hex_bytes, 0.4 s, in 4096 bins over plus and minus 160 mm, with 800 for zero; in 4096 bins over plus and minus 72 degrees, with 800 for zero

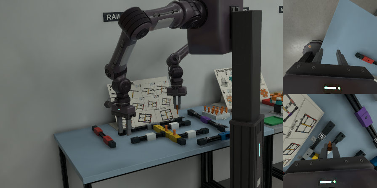R 188 486 1833, 0 100 0, 94 0 -33, 14. L -99 451 1326, 0 100 0, -70 0 72, 44. Base. Camera 602, -1 21 98, 100 6 0

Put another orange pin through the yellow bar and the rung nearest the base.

3F75A2856800800800FFF80480080280080080098C800800800
